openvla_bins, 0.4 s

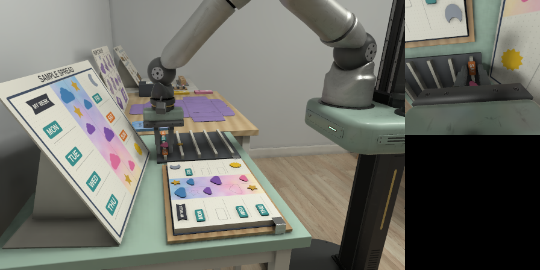R -112 40 861, -1 94 33, -99 5 -15, 25. Base. Camera 356, 1 -94 -33

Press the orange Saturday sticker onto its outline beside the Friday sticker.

129 128 128 128 127 130 35 128 128 128
